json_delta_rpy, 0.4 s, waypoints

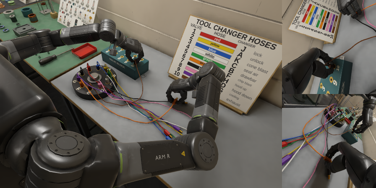R 526 -192 34, 0 0 -100, -17 99 0, 14, tips 16 34 123, 23 63 124, 7 63 125, -10 43 56, -22 42 51. L 579 97 97, 23 15 -96, -69 72 -5, 9, tips 15 -33 124, 25 -55 126, 6 -59 125, -10 -43 56, -22 -42 51. Base. Camera 17 -406 645, 53 43 -73, 64 -77 0

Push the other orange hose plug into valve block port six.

{"right": {"position": {"x": -2.6, "y": 27.6, "z": 35.8}, "rotation": {"roll": 6.6, "pitch": 7.0, "yaw": -7.6}, "grip": 0.00, "thumb": {"thumb_x": 0.2, "thumb_y": 6.6, "thumb_z": -1.7}, "index": {"index_x": 0.0, "index_y": -3.0, "index_z": 0.0}, "middle": {"middle_x": -0.1, "middle_y": -3.7, "middle_z": -1.4}, "ring": {"ring_x": -0.3, "ring_y": 0.2, "ring_z": -0.1}, "little": {"little_x": 0.4, "little_y": 0.0, "little_z": 0.0}}, "left": {"position": {"x": 0.2, "y": 0.3, "z": -0.7}, "grip": 0.30, "thumb": {"thumb_x": 0.0, "thumb_y": 6.5, "thumb_z": 0.0}, "index": {"index_x": -1.0, "index_y": -15.5, "index_z": -0.7}, "middle": {"middle_x": -0.1, "middle_y": -10.9, "middle_z": 0.0}, "ring": {"ring_x": 0.0, "ring_y": 1.1, "ring_z": 4.6}, "little": {"little_x": 0.0, "little_y": 0.6, "little_z": 3.6}}}
